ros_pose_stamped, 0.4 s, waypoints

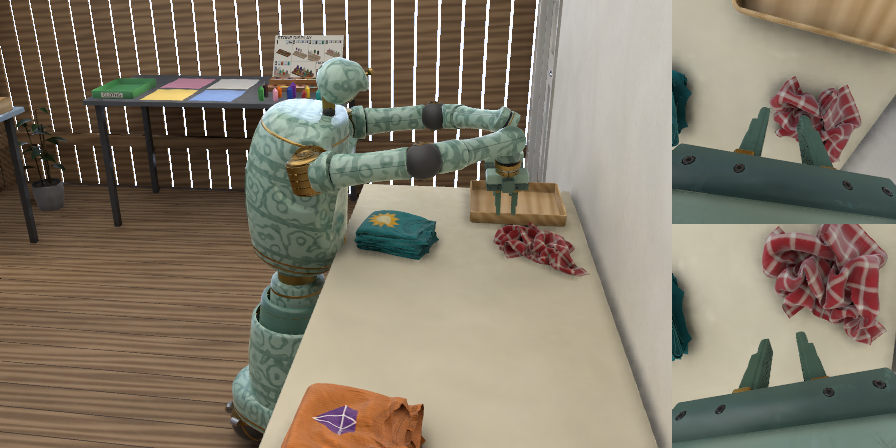R 628 -75 152, 4 12 -99, 100 5 4, 30. L 627 80 150, 4 -10 -99, 100 -2 4, 35. Base. Camera 488 -1961 919, -16 90 -40, 99 17 -3
right_pose: {position: {x: 0.6279, y: -0.0754, z: 0.1524}, orientation: {x: -0.686, y: -0.725, z: -0.058, w: 0.029}}
right_gripper: {position: 0.0302}
left_pose: {position: {x: 0.6273, y: 0.0797, z: 0.1496}, orientation: {x: 0.714, y: 0.698, z: -0.022, w: 0.048}}
left_gripper: {position: 0.0347}
base: {forward: 0.0000, left: 0.0000, turn_left: 0.000}

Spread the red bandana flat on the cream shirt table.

right_pose: {position: {x: 0.6433, y: -0.0785, z: 0.0861}, orientation: {x: -0.546, y: -0.838, z: -0.005, w: 0.000}}
right_gripper: {position: 0.0266}
left_pose: {position: {x: 0.6454, y: 0.0942, z: 0.0835}, orientation: {x: 0.707, y: 0.706, z: -0.032, w: 0.028}}
left_gripper: {position: 0.0407}
base: {forward: 0.0000, left: -0.0002, turn_left: 0.000}
